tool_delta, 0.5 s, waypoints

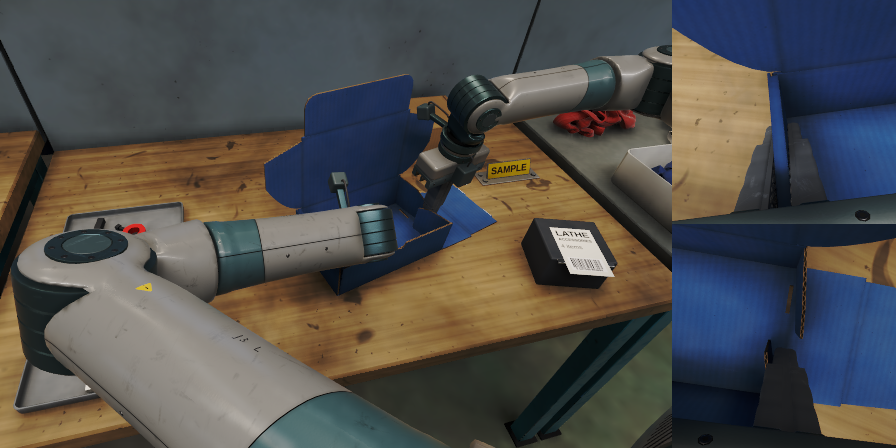R 216 560 632, -7 99 12, 86 0 52, 0. L -24 588 567, -35 71 60, 86 -1 51, 10. Base. Camera 612, 4 69 73, 100 -5 0

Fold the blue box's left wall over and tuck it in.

R511622497500490500500 L497499506501505500499 B500500500
